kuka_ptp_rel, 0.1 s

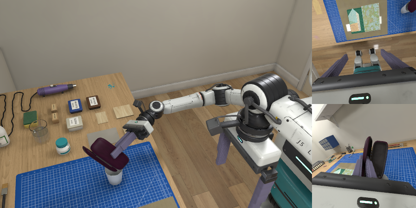R joints 6 61 -6 86 135 -34 -46, 600 -399 199, 83 52 -18, 38 -77 -51, 12. L joints 130 8 -88 79 128 -104 76, 373 -12 434, 0 0 -100, 0 -100 0, 128. Torso joints 348. Camera 687 295 985, -27 -73 -63, -94 34 1

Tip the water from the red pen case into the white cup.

R: PTP_REL {A1 -1.09, A2 -1.87, A3 2.13, A4 -0.54, A5 0.95, A6 -1.36, A7 -2.37}
R: GRIP(0.0)
